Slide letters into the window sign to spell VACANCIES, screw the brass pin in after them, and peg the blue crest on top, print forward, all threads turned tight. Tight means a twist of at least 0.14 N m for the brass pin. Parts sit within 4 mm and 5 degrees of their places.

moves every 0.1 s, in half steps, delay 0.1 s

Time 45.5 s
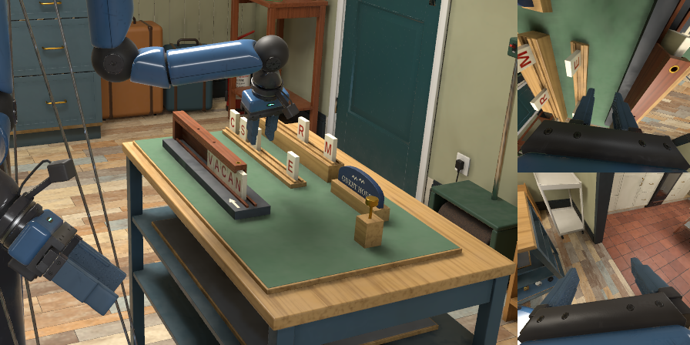C522 R464624456580558488506472404094e399596541 L510646670494594535410510458034e435596637

L482504601501500506500
L482504601
L480504600500500503500
L479504602499500504500
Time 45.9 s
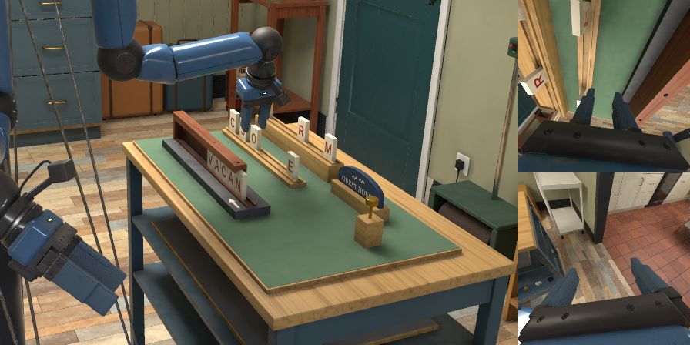C522 R464624456580558488506472404094e399596541 L507647689491594534409507458034e437596639

L480502603501500506500
L480502600501500506500
L480502600499500504500
L482504601499500504500
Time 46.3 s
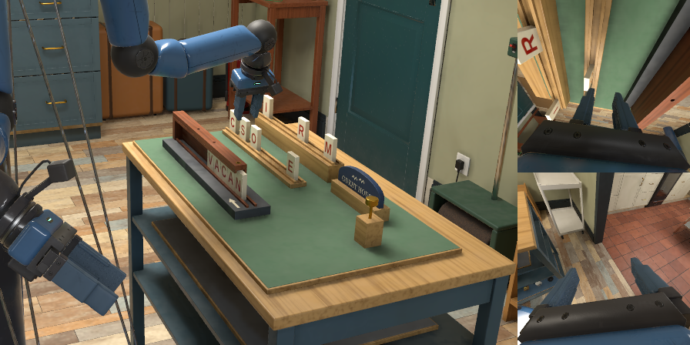C522 R464624456580558488506472404094e399596541 L502648715488594533409503458034e445594647

L482506601501500506500
L483512600
L487520595
L491524580
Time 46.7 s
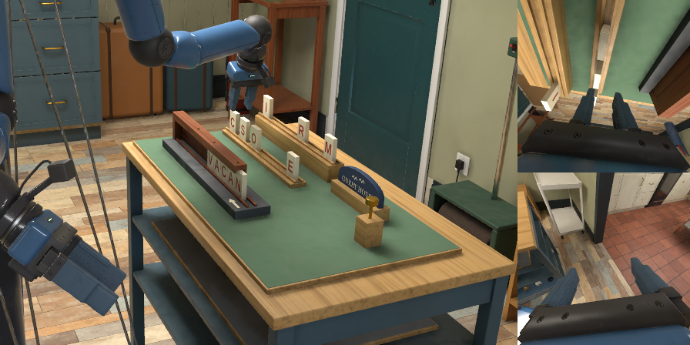C522 R464624456580558488506472404094e399596541 L498650737485593533409500458034e453591659

L493526562499502502500
L496516533
hold
L501500498
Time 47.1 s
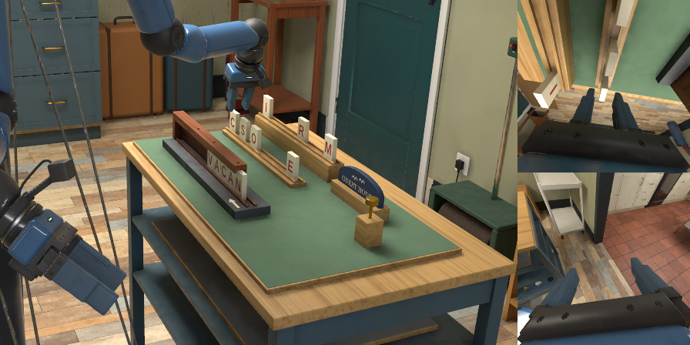C522 R464624457580558488506472404094e399596541 L497654745485593532409499458034e456588665

hold
L500502500501500498492
L500520500
L498538499
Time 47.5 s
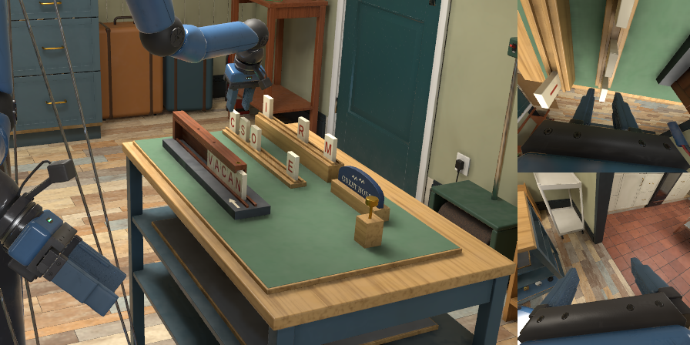C522 R464624456580558488506472404094e399596541 L497656745485593533409500458034e456588665

L500544500502500501500
L501540498
L500522497
L500506500
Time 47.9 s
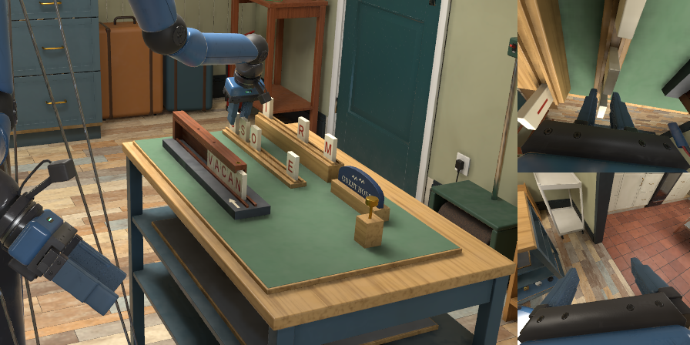C522 R464624456580558488506472404094e399596541 L497664745485593533409500458026e457587666

L500500500
L500498500501500498474
hold
hold
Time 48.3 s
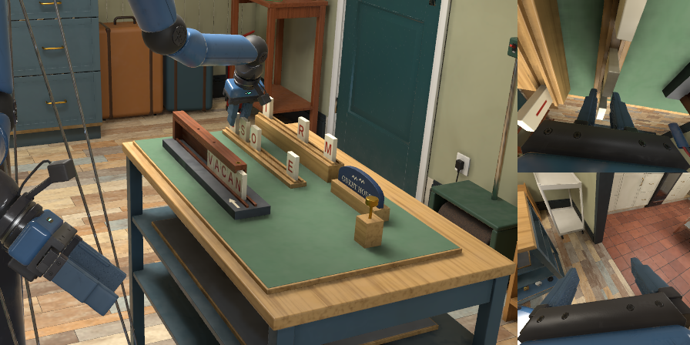C522 R464624456580558488506472404094e399596541 L497664745485593534409501458026e457588666

hold
hold
hold
hold
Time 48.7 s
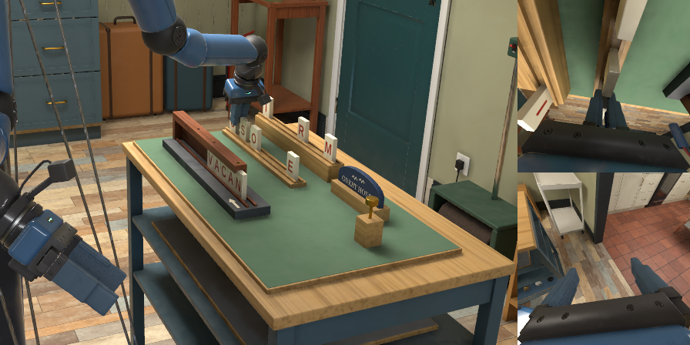C522 R464624456580558488506472404094e399596541 L497664745485593534409501458011e457588666

hold
L496468492
L490440481
L470450455
L454470426
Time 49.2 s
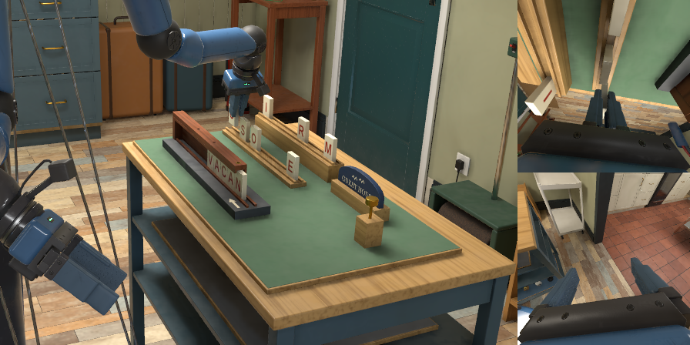C522 R464624457580558488506472404094e399596541 L494655740485593534409501459011e451591659

L470486408
L496492401
L516496399
L527498398
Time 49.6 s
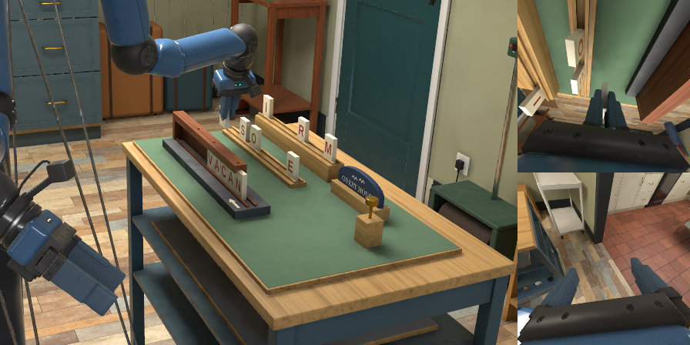C522 R464624456580558488506472404094e399596541 L492652719485593535409501459011e441595645

L531500399
L533498400497500500500
L531496399
L530498398
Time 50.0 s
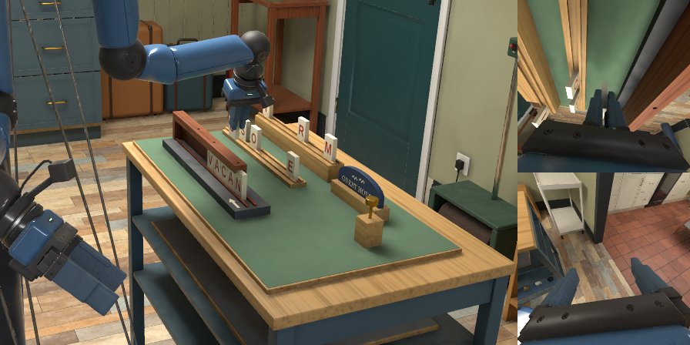C522 R464624456580558488506472404094e399596541 L499652696485593534409500459011e437596639

L531498399
L531498399
L531496399
L531496399
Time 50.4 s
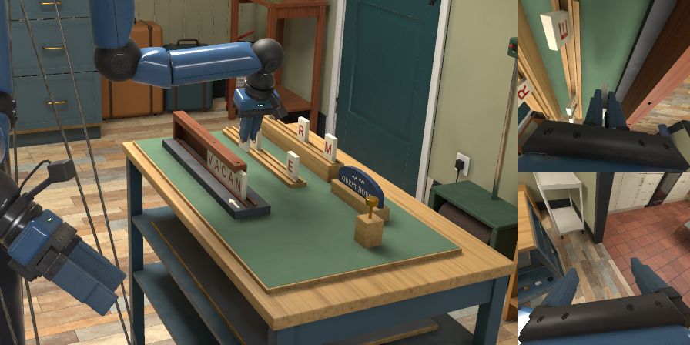C522 R464624456580558488506472404094e399596541 L506651674485593534409501459011e436596638

L531496399
L531498399
L531498399
L530496398
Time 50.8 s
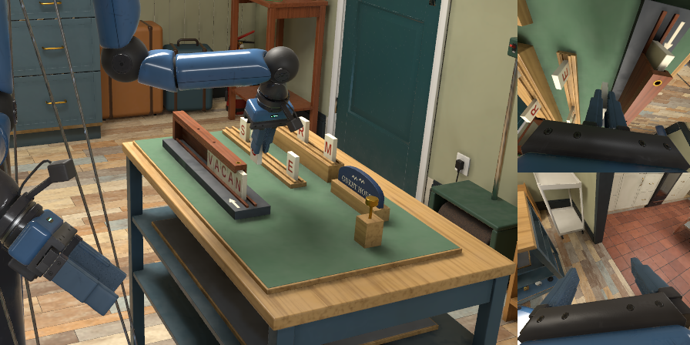C522 R464624456580558488506472404094e399596541 L512650652485593534409501459011e441595636

L528498396
L518500396497498500500
L489506406
L465514420
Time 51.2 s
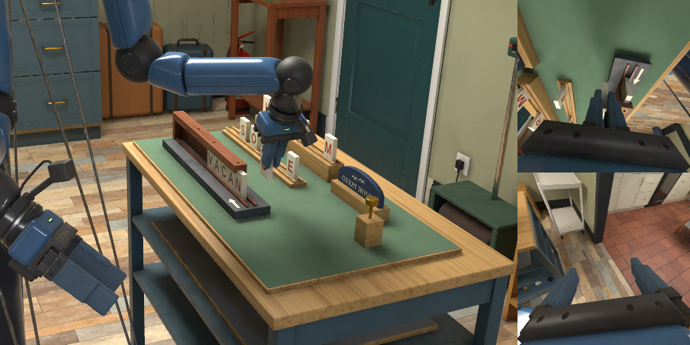C522 R464624456580558488506472404094e399596541 L515650630485593534409500458011e447595633

L456528446
L460536473
L476526488
hold
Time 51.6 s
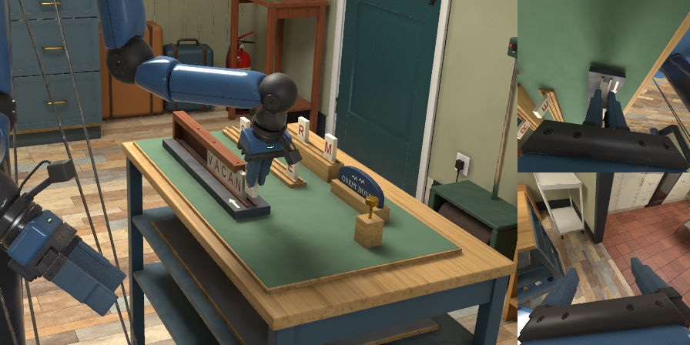C522 R464624456580558488506472404094e399596541 L507657622485593533409500458011e443595633

hold
hold
hold
hold
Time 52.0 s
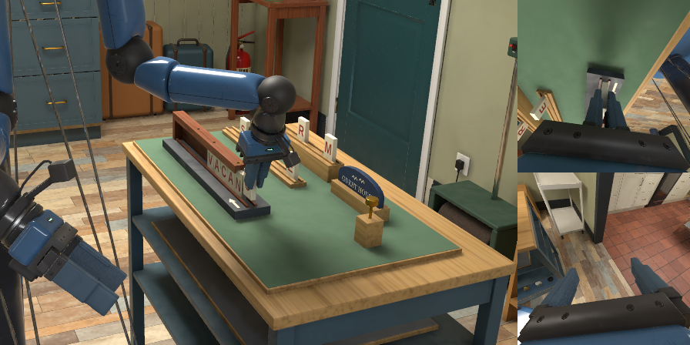C522 R464624456580558488506472404094e399596541 L507657622485593533409500458011e443595633

hold
hold
L500498500
hold
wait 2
